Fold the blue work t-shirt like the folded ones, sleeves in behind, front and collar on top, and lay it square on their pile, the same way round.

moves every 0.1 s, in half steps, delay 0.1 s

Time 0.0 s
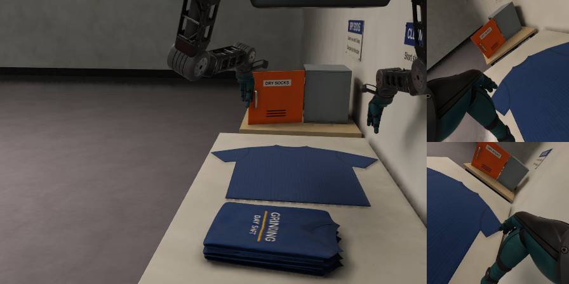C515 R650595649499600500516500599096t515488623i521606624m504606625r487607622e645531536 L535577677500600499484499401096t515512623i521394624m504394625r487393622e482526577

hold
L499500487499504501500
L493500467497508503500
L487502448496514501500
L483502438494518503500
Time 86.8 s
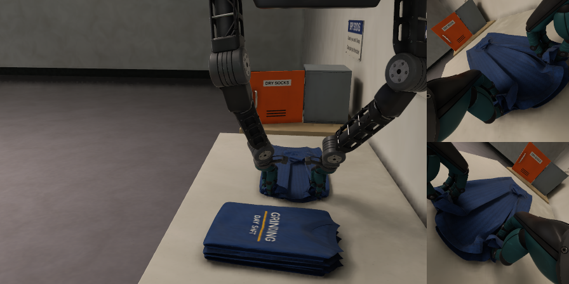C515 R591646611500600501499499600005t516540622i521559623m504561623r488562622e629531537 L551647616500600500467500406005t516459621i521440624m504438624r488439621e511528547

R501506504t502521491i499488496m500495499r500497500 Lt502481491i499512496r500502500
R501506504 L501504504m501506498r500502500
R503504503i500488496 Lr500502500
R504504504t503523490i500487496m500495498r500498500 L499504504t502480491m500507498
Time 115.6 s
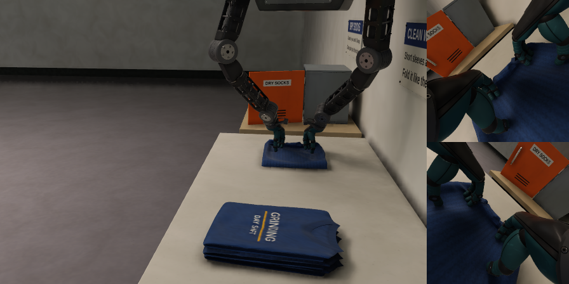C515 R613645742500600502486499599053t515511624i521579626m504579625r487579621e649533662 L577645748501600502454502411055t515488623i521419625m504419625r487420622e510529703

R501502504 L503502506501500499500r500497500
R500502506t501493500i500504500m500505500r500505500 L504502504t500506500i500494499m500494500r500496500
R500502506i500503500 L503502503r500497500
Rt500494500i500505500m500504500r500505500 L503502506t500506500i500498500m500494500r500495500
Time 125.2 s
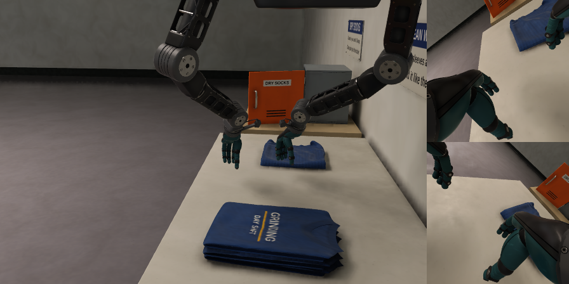C515 R566628651504599491465510593080t515500624i521595626m504594625r487595622e635530584 L517628638502599489517489402080t515501625i521406625m504406625r487405622e474526559

B490501557
B492502546
B494501533
B497501519
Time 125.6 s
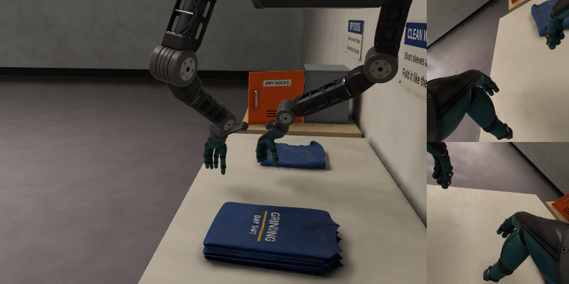C515 R549628645505600491450510586080t515500624i521595626m504594625r487595622e628530590 L503628624504599490533489406080t515501625i521406625m504406625r487405622e474526539

hold
hold
hold
hold
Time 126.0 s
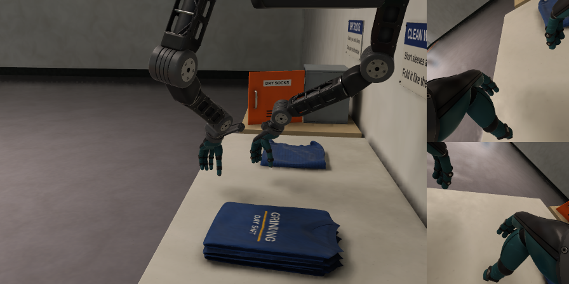C515 R546628644505600492447510584080t515500624i521595626m504594625r487595622e627530592 L501628621504599490536489407080t515501625i521406625m504406625r487405622e474526535

hold
hold
hold
R513492516501504501500t500511500i500490500m500490500r500490500 L511492523503504500500t500491500i500511500m500511500r500510500
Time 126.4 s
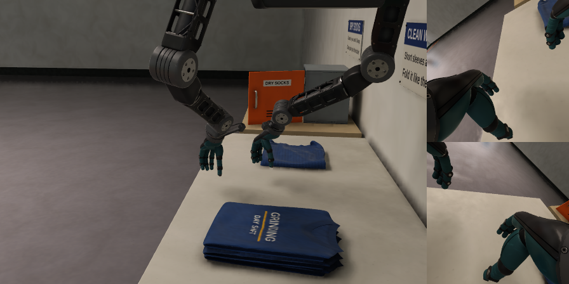C515 R546628644505600492447510584080t515500624i521595626m504594625r487595622e627530592 L501628621504599490536489407080t515501625i521406625m504406625r487405622e475526535

R527484533503510500500t500513500i500489500m500488500r500489500 L525484545503508500500t500489500i500512500m500512500r500511500
R541478547506514500500t500512500i500489500m500488500r500489500 L539476565504510501500t500490500i500511500m500512500r500511500
R542474548506516500500t500503500i500499500m500499500 L539474568504510501500t500492500m500505500r500505500
R547472547504516501500t501512499i500494499m500497499r500496500 L544472569506512500500t500498500i500503500m500503500r500504500
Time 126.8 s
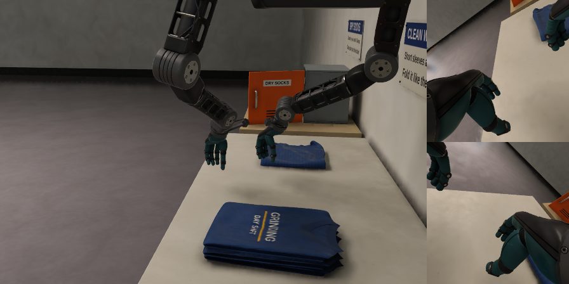C515 R552624651504600494453508588055t515512624i521583626m504582626r487583622e630530592 L506624631503600492531491405057t515490625i521418626m504419625r487417622e476528539

R549468550504516501500t500503500i500498500 L545468574506514500500t500498500i500502500
R554462551506518500500t501513498i500491499m500493499 L549462578506514500500i500502500
R555458550507520501500t499496500i500499500m500499500 L552458578506514500500t500490499i500506500m500503500
R558456550507520501500e541492504 L554454577507514501500t500497500i500502500m500501500e513506558
